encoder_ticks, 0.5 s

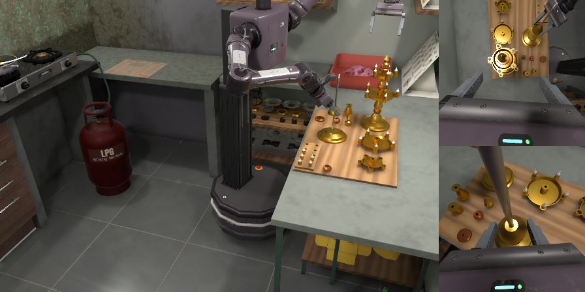R joints 63 57 -79 122 -43 -24 -92, 482 -62 932, 45 49 -75, 74 -67 0, 57. L joints 143 28 -135 71 -73 62 -130, 570 206 1235, 6 -35 -93, -99 -17 0, 110. Torso joints 736. Base. Camera 1108 -1688 1763, -54 67 -51, 79 61 -4
2765,2694,1152,3433,1557,1776,1006,57,3676,2368,507,2856,1221,2754,574,110,736,0,0,2048

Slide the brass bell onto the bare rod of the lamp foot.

2666,2667,1080,3339,1737,1768,848,70,3677,2367,507,2856,1220,2755,573,110,735,0,0,2048
